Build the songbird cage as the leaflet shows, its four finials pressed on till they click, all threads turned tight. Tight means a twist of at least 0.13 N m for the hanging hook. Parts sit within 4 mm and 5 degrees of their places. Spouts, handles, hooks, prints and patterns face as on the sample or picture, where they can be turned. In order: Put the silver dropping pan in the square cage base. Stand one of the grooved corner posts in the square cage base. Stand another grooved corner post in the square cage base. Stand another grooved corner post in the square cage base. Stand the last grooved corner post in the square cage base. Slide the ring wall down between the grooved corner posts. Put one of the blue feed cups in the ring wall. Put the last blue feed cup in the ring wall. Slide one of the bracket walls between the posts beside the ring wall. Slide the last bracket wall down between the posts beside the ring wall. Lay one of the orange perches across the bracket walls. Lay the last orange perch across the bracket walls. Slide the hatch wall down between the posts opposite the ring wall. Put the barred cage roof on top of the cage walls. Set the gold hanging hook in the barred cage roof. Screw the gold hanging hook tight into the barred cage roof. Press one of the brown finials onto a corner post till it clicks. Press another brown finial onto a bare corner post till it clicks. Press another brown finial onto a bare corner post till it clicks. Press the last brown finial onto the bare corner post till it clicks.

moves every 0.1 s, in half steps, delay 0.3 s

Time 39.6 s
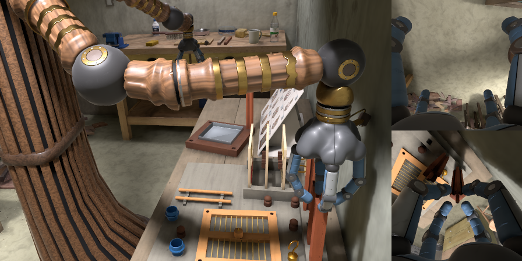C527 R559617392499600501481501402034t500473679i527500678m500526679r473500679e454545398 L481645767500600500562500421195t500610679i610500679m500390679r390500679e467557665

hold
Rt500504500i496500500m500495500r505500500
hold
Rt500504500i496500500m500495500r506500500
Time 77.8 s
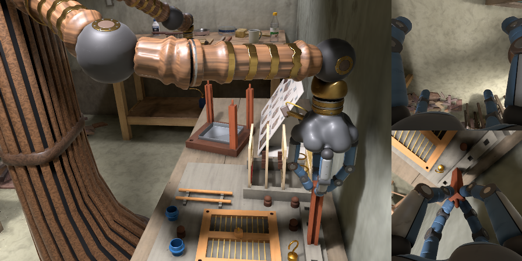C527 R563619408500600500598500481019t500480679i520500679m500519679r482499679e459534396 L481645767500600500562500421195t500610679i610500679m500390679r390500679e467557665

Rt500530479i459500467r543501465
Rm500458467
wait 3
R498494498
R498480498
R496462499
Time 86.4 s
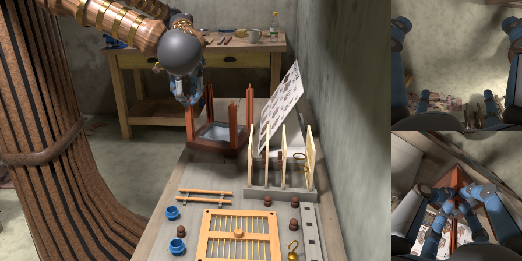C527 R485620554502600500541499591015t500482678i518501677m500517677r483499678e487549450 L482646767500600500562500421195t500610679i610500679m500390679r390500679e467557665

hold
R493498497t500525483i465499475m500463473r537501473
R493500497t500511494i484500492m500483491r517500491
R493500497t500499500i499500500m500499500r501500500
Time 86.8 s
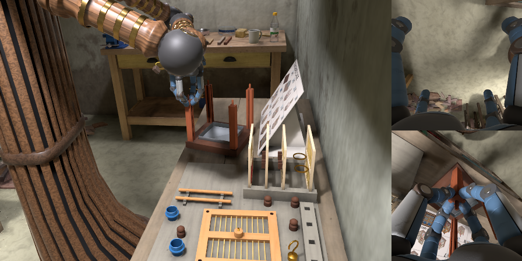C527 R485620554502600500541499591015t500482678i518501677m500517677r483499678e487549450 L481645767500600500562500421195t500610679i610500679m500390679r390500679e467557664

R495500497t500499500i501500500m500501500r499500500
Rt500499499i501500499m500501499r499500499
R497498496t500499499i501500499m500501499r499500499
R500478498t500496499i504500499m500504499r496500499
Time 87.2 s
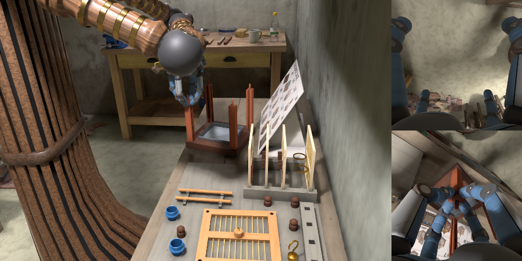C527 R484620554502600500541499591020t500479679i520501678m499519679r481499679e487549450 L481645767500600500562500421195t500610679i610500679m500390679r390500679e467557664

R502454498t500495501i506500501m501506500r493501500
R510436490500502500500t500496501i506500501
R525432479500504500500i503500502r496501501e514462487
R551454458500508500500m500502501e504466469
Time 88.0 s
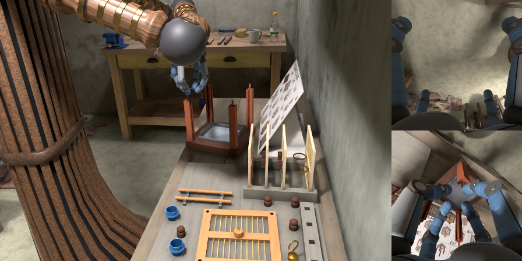C527 R493606548502600500545499589033t500474679i527501679m500526679r473500679e488541442 L481645767500600500562500421195t500610679i610500679m500390679r390500679e467557664

R582498430500516498500e486486460
R580498430500514498500e487490466
R580500430500514500500e491488471
R582504428500514500500e492490477
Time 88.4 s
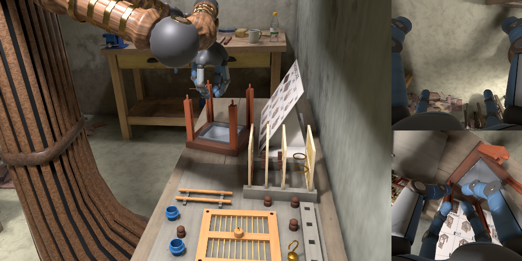C527 R514606531501600500556499583034t500473678i527500679m500527679r473500679e484538430 L482645767500600500562500421195t500610679i610500679m500390679r390500679e467557665

R582506428500514498500e492492481
R580508430500514498500e495492487
R580510430500514498500e499492492
R580510430500514498500e502492498
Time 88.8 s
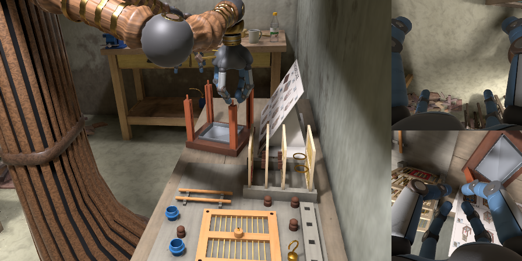C527 R530607517500600500564500577034t500473678i527500679m500527679r473500679e481536423 L481645767500600500562500421195t500610679i610500679m500390679r390500679e467557665

R580510430500514498500e505492503
R580510430500514498500e510490508
R580512430500514498500e513492514
R580512430500516498500e516492521
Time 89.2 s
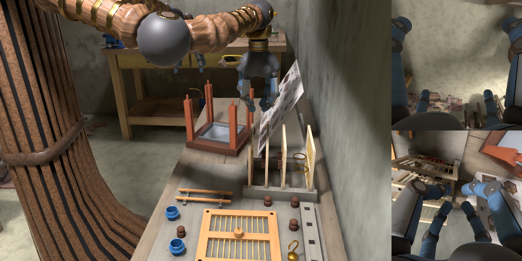C527 R548609502500600500571500570034t500473678i527500679m500527679r473500679e481535422 L482645767500600500562500421195t500610679i610500679m500390679r390500679e467557665

R579512432500514498500
R575510435498512498500
R567512443498512498500
R544520463499508496500
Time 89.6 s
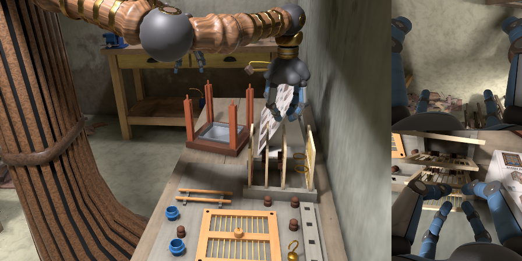C527 R567612487499600501579500562034t500473678i527500679m500527679r473500679e483533425 L482645767500600500562500421195t500610679i610500679m500390679r390500679e467557665

R519526480499504496500
R503518493
R498506498
hold
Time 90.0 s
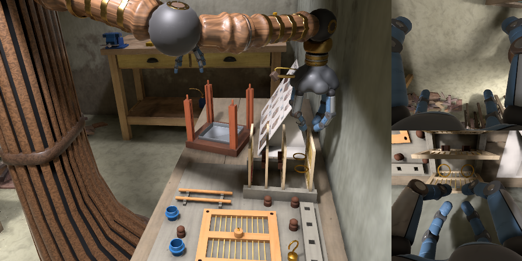C527 R579617476499600500583501556034t500473678i526500679m500527679r473500679e486533430 L482645767500600500562500421195t500610679i610500679m500390679r390500679e467557665

hold
R500518498
R500536498e508510521
R498538498
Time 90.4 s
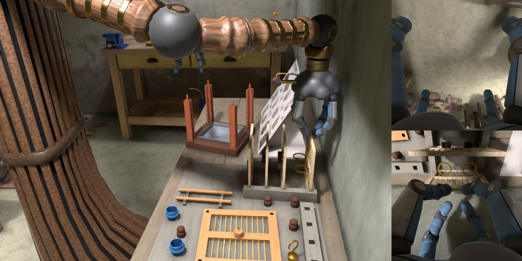C527 R579618476500600500583500556034t500473678i526500679m500527679r473500679e486533430 L481645767500600500562500421195t500610679i610500679m500390679r390500679e467557665

R500528498
R498518500
R496506499500502500500
hold
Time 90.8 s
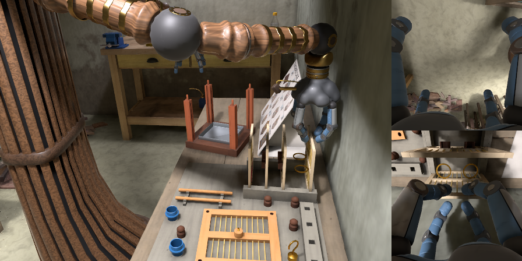C527 R580625476500600500583500556034t500473678i526500679m500527679r473500679e486536432 L482645767500600500562500421195t500610679i610500679m500390679r390500679e467557665

hold
R498498498t500502500i497500500m500497500r503500500
Rt500504500i495500500m500495500r505500500
Rt500504500i495500500m500495500r505500500
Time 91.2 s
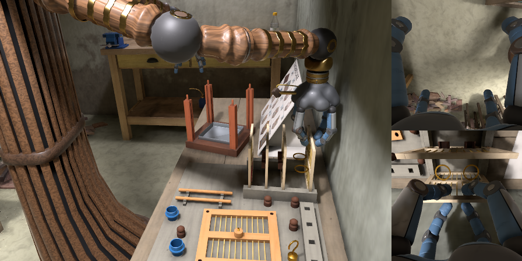C527 R580626476500600500584500555034t500473678i526500679m500527679r473500679e486537433 L481645767500600500562500421195t500610679i610500679m500390679r390500679e467557665

Rt500504501i494500500m500494500r505500500
Rt500504501i494500500m500494500r505500500
Rt500505500i494500500m500494500r506500500
Rt500506500i494500500m500494500r506500500
Rt500506499i496500499m500494499r506500499
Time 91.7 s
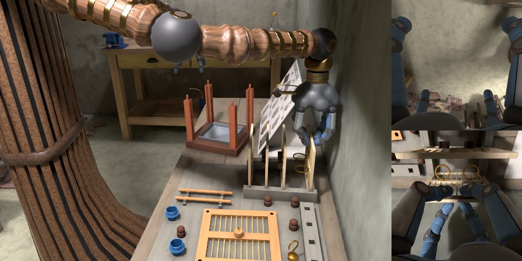C527 R580626476500600500584500555023t500478679i520500679m500521679r479500679e486537433 L482645767500600500562500421195t500610679i610500679m500390679r390500679e467557665

Rt500501499m500497498r503500498
Rt500512492i480501488m501481488r519499488
Rt500523484i465502474m501466474r534498475
Rt500530478i458503464m503458465r541497466
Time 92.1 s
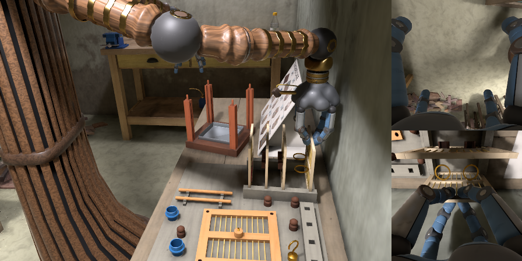C527 R580626476500600500584500555013t500484680i516499680m499516680r484501680e486537433 L481645767500600500562500421195t500610679i610500679m500390679r390500679e467557665

Rt500528480i462505468
Rm504460467r539496468
Ri463506469r539495468
R498496498
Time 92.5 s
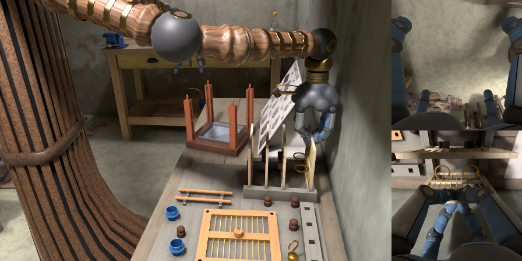C527 R580626476500600500584500555006t500487677i510497676m498512677r488503677e486537433 L482645767500600500562500421195t500610679i610500679m500390679r390500679e467557665

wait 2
R496494499i464507469m505460467r539494468
R496480499
R498460498i464508470r539493468
R498438498
R496420501e509462492
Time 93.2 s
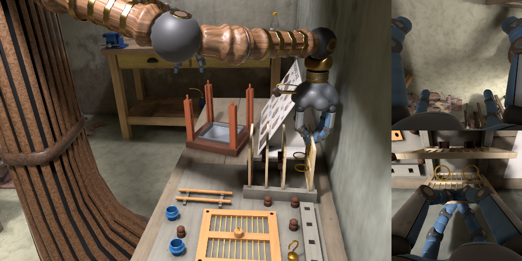C527 R580625476500600500584500555006t500487677i510497676m498512677r488503677e486536432 L482645767500600500562500421195t500610679i610500679m500390679r390500679e467557665

R493406505t499527480i464509470m506460467r539492468e511452492
R488398512e511452494
R481400528500502502500t499527480i464510469r539491467e510456498
R475404539500506500500e513462504
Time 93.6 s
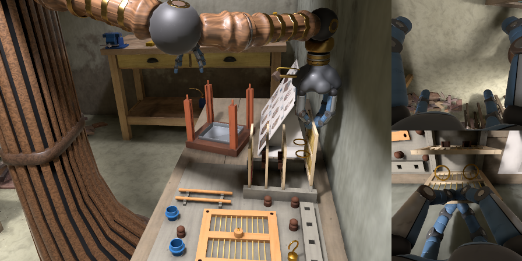C527 R580608477500600500584500555006t500487677i510497676m498512677r488503677e487528428 L482645767500600500562500421195t500610679i610500679m500390679r390500679e467557665

R470408548500506500500t499527480i464511470r539490468e514464510
R467412551500506502500e515462514
R467412553500506502500e515462517
R464418558500506502500t499527480i464512470r539489467e514468520
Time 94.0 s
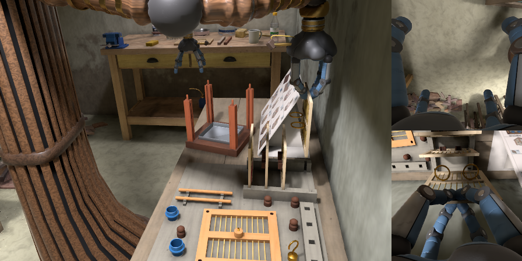C527 R575587485501600499585500552006t500487677i510497676m498512677r488503677e488520426 L482645767500600500562500421195t500610679i610500679m500390679r390500679e467557665

R458438571502506502500e518480529
R450464583500508502500e519490537
R447482587500510502500t499527480i464513470m507460467r539488467e520500543
R446492590500508500500e518506543
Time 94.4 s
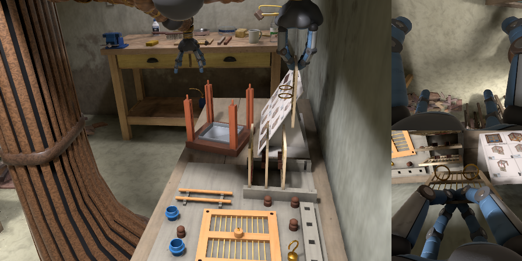C527 R567571499500600500588500548006t500487677i510497676m498512677r488503677e490513428 L482645767500600500562500421195t500610679i610500679m500390679r390500679e467557665

R446496592502508500500e519508547
R446496592502510502500t499527480i464514470r539487467e520504551
R446496590500510502500t499527480i464515470
R446496590500510500500t499527480
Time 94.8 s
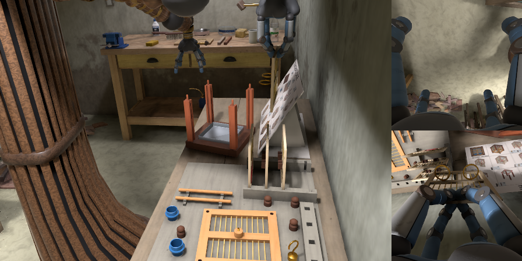C527 R556568519501600499591500542006t500487677i510497676m498512677r488503677e494513436 L482645767500600500562500421195t500610679i610500679m500390679r390500679e467557665

R444496590502508500500t499527480r539486467
R445498588502508502500t499527480i464516470m508460467e515504560
R450508581500508502500t498527480e513504561
R460518567500508500500t498527480r539485467e510512555
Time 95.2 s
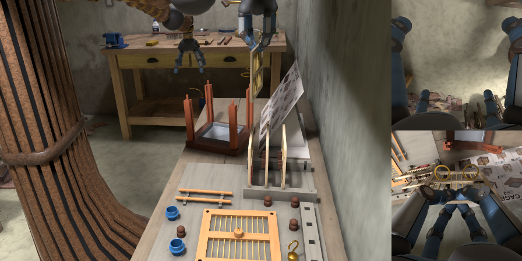C527 R543568542500600499594500534006t500487677i511497676m498512677r488502677e497514447 L482645767500600500562500421195t500610679i610500679m500390679r390500679e467557664

R474530537t498527480i464517470e504518534
R490532510t498527480
R497518496t498527480
Rt498527480i464518470
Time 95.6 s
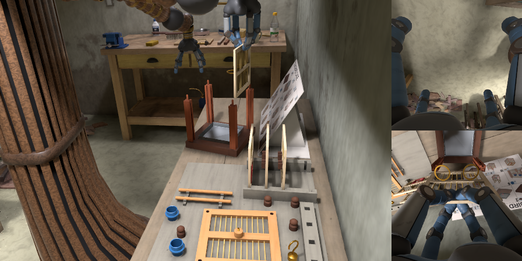C527 R536573554500600499595500530006t500487677i511497676m498512677r488502677e499516457 L481645767500600500562500421195t500610679i610500679m500390679r390500679e467557664

R497498496t498527479m509460466r539484466
Rt498527480
Rt498527480i464519469r539483466
R498502498500504498500t498527480
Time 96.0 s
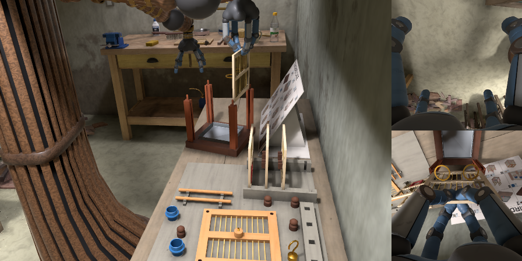C527 R537575554500600499595500530006t500487676i511497677m498512677r488502677e499518457 L482645767500600500562500421195t500610679i610500679m500390679r390500679e467557664

R500506498500506498500t498527480
Rt498527480i464520469r539482466
R498500498t498527480m510460466
Rt498527480
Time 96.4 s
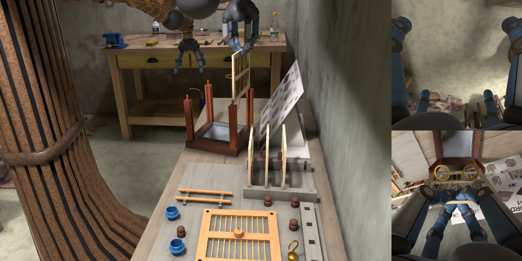C527 R537576554501600499596500528006t500487676i511497677m498512677r488502677e499518457 L481645767500600500562500421195t500610679i610500679m500390679r390500679e467557664

Rt498527480
Rt498527480i464521469r539481465
R497502496t498527480
R497506496500500498500t498527480
R497508496t498527480i464522469
R498508498t498527480m511460466r539480465
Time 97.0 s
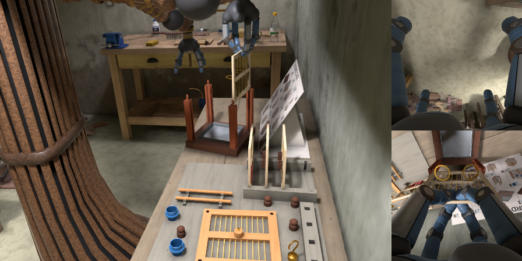C527 R537577554501600499596500528006t500487676i511497677m498513677r488502677e499519457 L482645767500600500562500421195t500610679i610500679m500390679r390500679e467557664

R498506498t498527480
R498506498t497527480
Rt497527480
Rt497527480r539479465
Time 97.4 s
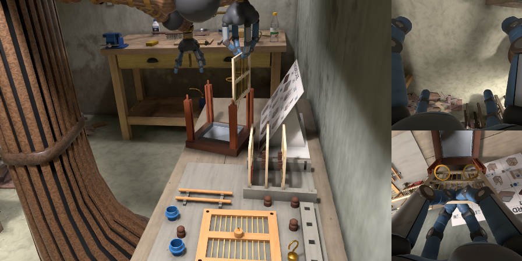C527 R537578554501600499596499528006t500487676i511497677m498513677r488502677e499520457 L482645767500600500562500421195t500610679i610500679m500390679r390500679e467557664

Rt497527480
Rt497527480
R495500497t497527480m512460466
R497516496t497527480
R498536498t497527480
R498554498t497527480e495526507
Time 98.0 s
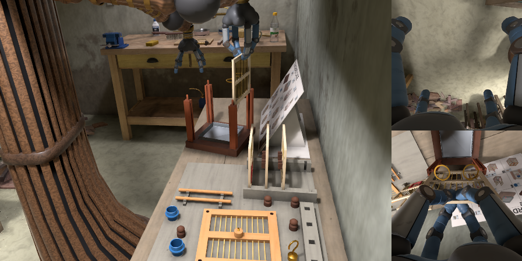C527 R537580554501600499596499528006t500487676i511497677m498512677r488502677e499520457 L482645767500600500562500421195t500610679i610500679m500390679r390500679e467557664

R498566498t497527480m512460465e495526507
R497570496t497527480
R497570496t497527480
R498568498t497527480
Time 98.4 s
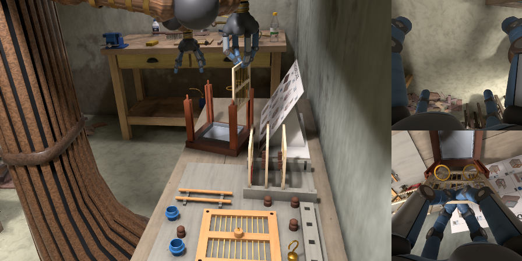C527 R537590554501600499596499528006t500487676i511497677m498512677r488502677e498525457 L482645767500600500562500421195t500610679i610500679m500390679r390500679e467557664

R498568498t497527480m513460465
R496568499t497527480e492530510
R496566499t497527480e492528512
R497556496t497527480e494522511
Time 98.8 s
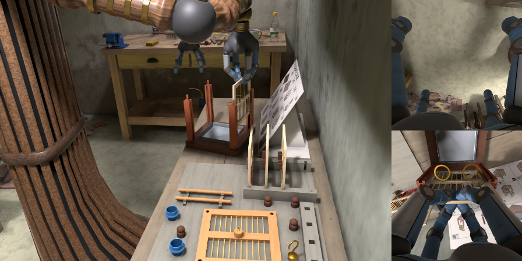C527 R537608554501600499596499528006t500487676i511497677m498512677r488502677e495534458 L481645767500600500562500421195t500610679i610500679m500390679r390500679e467557664

R497542496t497527480e494520511
R498526498t497527480
R498514498t497527480
Rt497527480
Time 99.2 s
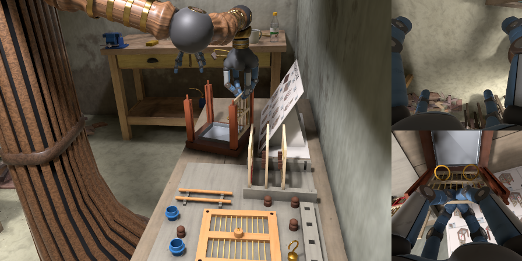C527 R537620554501600499596499528006t500487676i511497677m498512677r488502677e493539459 L482645767500600500562500421195t500610679i610500679m500390679r390500679e467557664

Rt497527480m514460465
Rt497527480
Rt497527480
R498498498t496527480
Rt496527480
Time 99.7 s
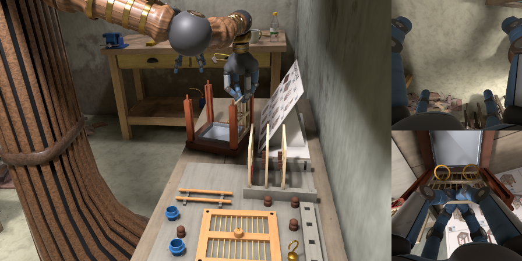C527 R537621554501600499596499528006t500487676i511497677m498512677r488502677e493540459 L482645767500600500562500421195t500610679i610500679m500390679r390500679e467557664

Rt496527480
Rt496527480
Rt497524483i465515472m508462469r538485468
R498500498t499510494i484507490m504484490r518493489
R497502496t500499500i500501500m501500500r500499500
R497502496500498500500t500499500i502501500m501502500r499499500
Rt500498500i502501500m501502500r498499500
Rt500498499i502501499m501501499r498499499
Rt500497499i504501499m501503499r496499499
Rt500492500i510502500m501508500r492498500
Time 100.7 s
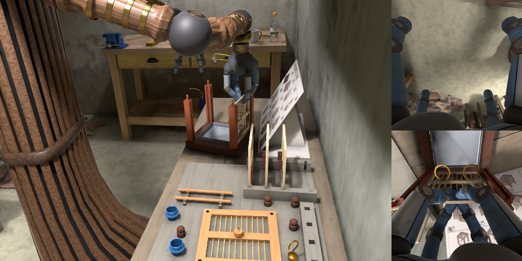C527 R537621554501600499596499529012t500484677i513497677m498516678r485503678e493540459 L481645767500600500562500421195t500610679i610500679m500390679r390500679e467557664

Rt500491502i512503502m502510501r492498501
Rt500495502i508502503m501506502r494498502
Rt500499501
Ri500501501
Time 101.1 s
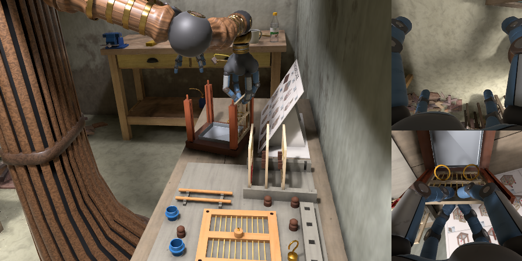C527 R537621554501600499596499528026t500476677i522499677m499522677r478501677e493540459 L482645767500600500562500421195t500610679i610500679m500390679r390500679e467557664

hold
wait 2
R496486499
R498468498
R498460498
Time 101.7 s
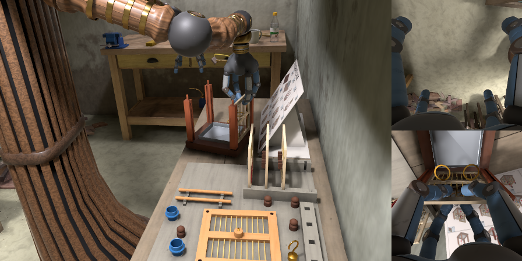C527 R537621554501600499596499528030t500475678i525500679m500525679r475500679e493540459 L482645767500600500562500421195t500610679i610500679m500390679r390500679e467557664

R498466498
R498478498
hold
hold
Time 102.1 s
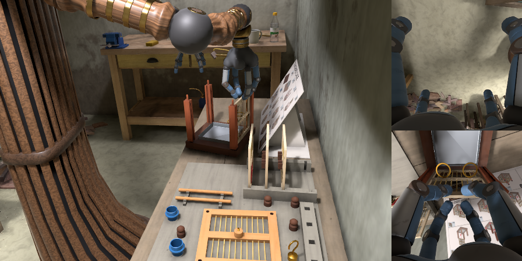C527 R537614554502600499596499528030t500475678i525500679m500525679r475500679e494538459 L481645767500600500562500421195t500610679i610500679m500390679r390500679e467557664

hold
Rt500498501i503500501m500502501r496500502
Rt500481507i520500507m500519506r483500506
Rt500454508i561500507m500549507r434500506
Rt500434502i598500489m500571501r396500486
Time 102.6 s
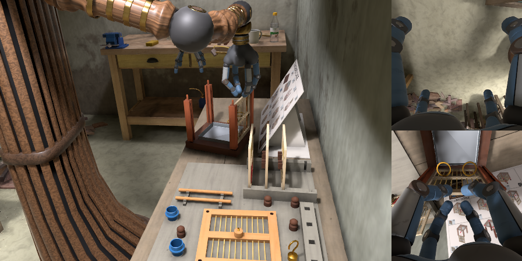C527 R537613554501600499596499528033t500473679i527500680m500526680r473500680e494538459 L482645767500600500562500421195t500610679i610500679m500390679r390500679e467557664

Rt500442496i593500475m500565494r403500472
Rt500461492i561500472
hold
Ri510500491r492500493
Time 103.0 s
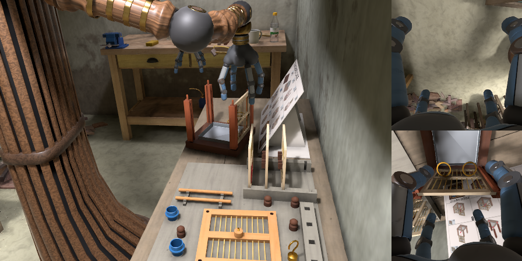C527 R537613554501600499596499528178t500402683i629500671m500600683r368500669e494538459 L482645767500600500562500421195t500610679i610500679m500390679r390500679e467557664

Rt500497499i508500493
Rt500500499i507500494
R494500491t500510500m500496500
R483504473500498500500t500513500i502500498m500490500e496500480
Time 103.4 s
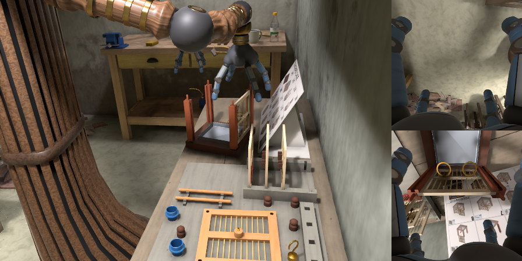C527 R537613554501600499596499528195t500390679i643500661m500609679r355500658e494538459 L482645767500600500562500421195t500610679i610500679m500390679r390500679e467557664

R471510455500496500500t500511500m500489500
R462514438500494498500t500507500m500490499
R456516427498494498500t500505500m500490499
R455518423498492500500t500505500m500490500e476508435
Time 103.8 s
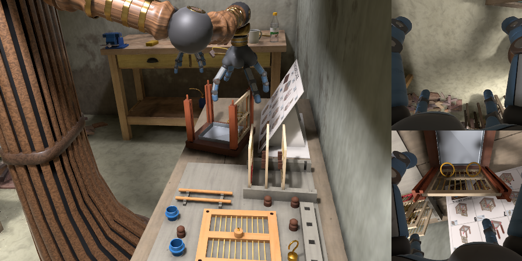C527 R534615549502600499595499530177t500402679i646500658m500600680r354500657e492538453 L482645767500600500562500421195t500610679i610500679m500390679r390500679e467557664

R455518425498492500500t500505500m500488500
R456518427498494500500t500507500m500488500
R454518427496494501500t500507500m500489500
R453518425496492501500t500508500m500488500e466502439
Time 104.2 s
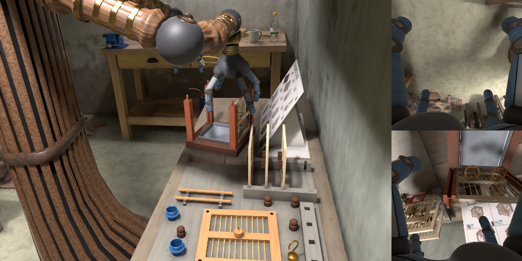C527 R525619533503600498594498535158t500410679i646500657m500587679r354500657e486541436 L481645767500600500562500421195t500610679i610500679m500390679r390500679e467557665

R455518425498492500500t500507500m500488500e464498438
R455518423498494500500t500508500m500488500e460500438
R455520425498494500500t500508500m500488500e458500441
R456522427498494500500t500508500m500488500
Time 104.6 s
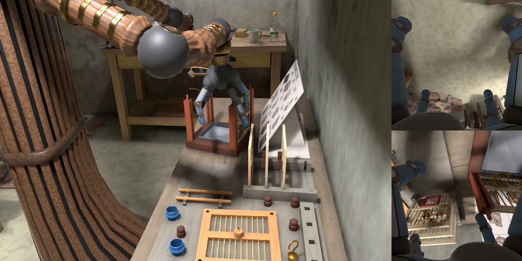C527 R515623517504600497591498541133t500419679i646500657m500572679r354500657e477542421 L482645767500600500562500421195t500610679i610500679m500390679r390500679e467557665

R456522427496492501500t500508500m500488500
R453524425496492501500t500511500m500488500
R453524425498494500500t500512500m500488500
R455524425498494500500t500512500m500488500e449488446
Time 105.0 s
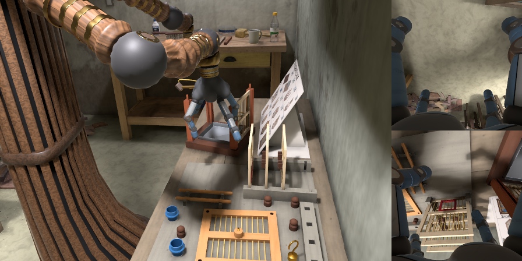C527 R506628501505600495589498545109t500429679i646500657m500558679r354500657e466542407 L481645767500600500562500421195t500610679i610500679m500390679r390500679e467557665

R456522427498494500500t500512500m500487500e452482450
R456522427498494500500t500513500m500487500e448484453
R456524427498494498500t500513500m500489500e444484453
R453524425496492501500t500513500m500494500
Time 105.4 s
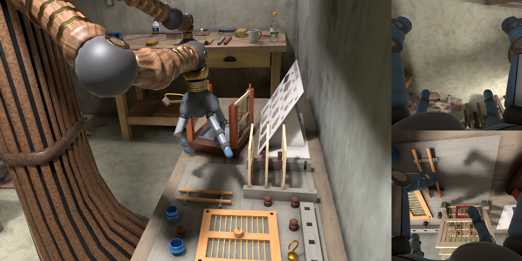C527 R496633485505600494587498550079t500445679i646500657m500543679r354500657e454540395 L481645767500600500562500421195t500610679i610500679m500390679r390500679e467557665

R453524425496492501500t500513500m500496500
R456524427498494500500t500503499m500495498
R456524427498494500500t500510495i496500504m500482492r503500503
R456522427498494500500t500505500i500499500m501500500r499500500
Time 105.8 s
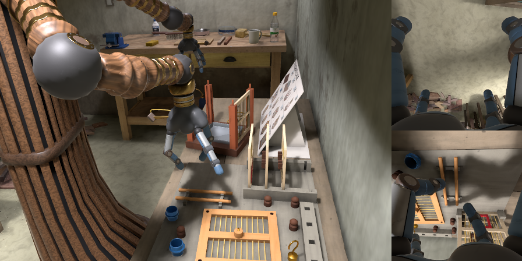C527 R485639467506600492583499555049t500463679i646500657m500533679r354500657e440536384 L481645767500600500562500421195t500610679i610500679m500390679r390500679e467557665

R456522427498494498500t500509497i498500502m500491496r502500502e443470468
R456524429498494498500t500516493i496500503m500481489r507500506
R464528440498494500500t500498502i501500499m500507503r499500499
R477530464
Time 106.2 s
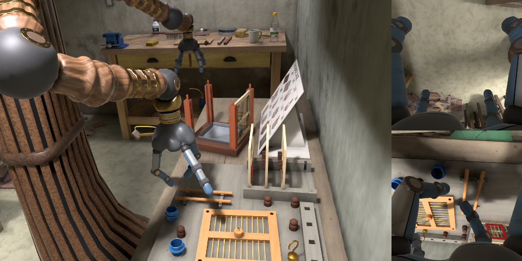C527 R477644453507599491581499559035t500470677i645500659m500525676r355500658e426531376 L481645767500600500562500421195t500610679i610500679m500390679r390500679e467557665

R488526482498498500500r496500496
R497514494t500497501
R498504498500500500500
R498500498m500501500
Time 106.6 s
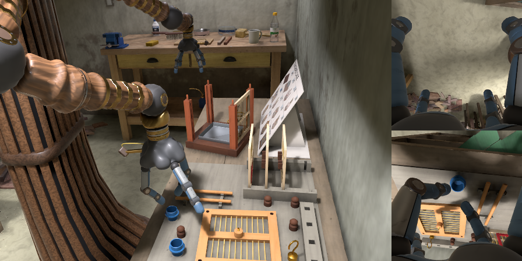C527 R472650445507599491579500562041t500469679i645500658m500530678r355500658e419530373 L481645767500600500562500422195t500610679i610500679m500390679r390500679e467557665

hold
R498508498
R498528498
R498542500
